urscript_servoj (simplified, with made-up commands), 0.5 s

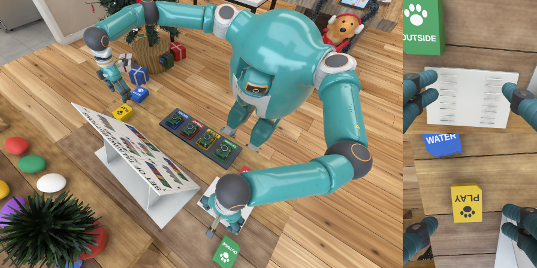R joints 89 75 -59 81 92 -95 -71, 555 -371 132, 0 1 -100, -14 99 1, 71, tips 0 -45 145, 12 44 146, -12 44 146. L joints 93 55 -63 69 -94 93 -45, 607 249 88, -1 -1 -100, 17 -98 1, 72, tips 0 45 145, 12 -44 147, -12 -44 147. Torso joints 436. Base. Camera 757 289 711, -43 -39 -82, -70 71 4
right: servoj([1.5451, 1.3018, -1.0254, 1.4101, 1.6120, -1.6584, -1.2359])
right: rq_move(111)
right: set_thumb([0.000, -0.045, 0.145])
right: set_index([0.012, 0.044, 0.146])
right: set_middle([-0.012, 0.044, 0.146])
left: servoj([1.6239, 0.9536, -1.0918, 1.2115, -1.6321, 1.6262, -0.7926])
left: rq_move(110)
left: set_thumb([0.000, 0.045, 0.145])
left: set_index([0.012, -0.044, 0.147])
left: set_middle([-0.012, -0.044, 0.147])
set_torso([0.436])
set_base([0.000, 0.000, 0.0000])

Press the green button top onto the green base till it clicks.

right: rq_move(110)
left: servoj([1.6256, 0.8769, -1.1188, 0.7738, -1.6638, 1.5604, -1.1457])
left: rq_move(109)
